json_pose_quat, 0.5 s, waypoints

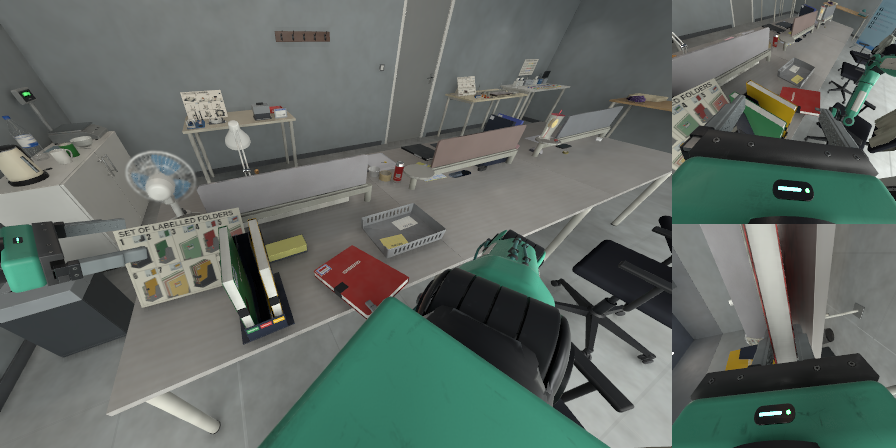R 308 -449 65, 95 -27 -18, -18 2 -98, 28. L 576 -23 520, 4 -93 -36, -100 -5 2, 110. Base. Camera 112 -64 791, 52 -56 -64, -73 -68 0
{"right": {"position": [0.308, -0.449, 0.065], "rotation": [0.378, -0.471, 0.605, -0.519], "gripper": 0.028}, "left": {"position": [0.576, -0.023, 0.520], "rotation": [0.394, 0.602, -0.564, 0.406], "gripper": 0.110}, "base": [0.000, 0.000, 0.000]}

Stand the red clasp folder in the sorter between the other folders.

{"right": {"position": [0.265, -0.503, 0.065], "rotation": [0.511, -0.622, 0.448, -0.389], "gripper": 0.000}, "left": {"position": [0.576, -0.022, 0.520], "rotation": [0.394, 0.602, -0.563, 0.406]}}
